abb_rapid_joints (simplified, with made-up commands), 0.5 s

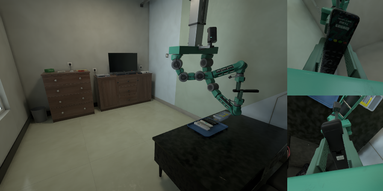R joints -44 31 53 30 125 142 124, 448 199 927, 5 5 -100, -71 71 0, 35. L joints -2 17 7 40 -112 -157 21, 469 220 923, 0 0 100, 71 -71 0, 43. Torso joints 188. Base. Camera 1189 -1225 1279, -86 41 -31, 43 90 0
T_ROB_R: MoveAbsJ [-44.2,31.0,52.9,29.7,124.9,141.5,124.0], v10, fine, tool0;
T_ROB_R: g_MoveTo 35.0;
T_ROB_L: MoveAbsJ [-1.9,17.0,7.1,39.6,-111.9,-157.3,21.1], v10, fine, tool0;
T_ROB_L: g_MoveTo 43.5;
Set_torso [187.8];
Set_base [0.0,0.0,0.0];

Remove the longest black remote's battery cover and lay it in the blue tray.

T_ROB_R: MoveAbsJ [-44.2,30.9,53.0,29.8,124.9,141.5,124.0], v10, fine, tool0;
T_ROB_R: g_MoveTo 24.2;
T_ROB_L: MoveAbsJ [-1.9,16.9,7.4,39.6,-112.2,-157.1,20.9], v10, fine, tool0;
T_ROB_L: g_MoveTo 19.7;
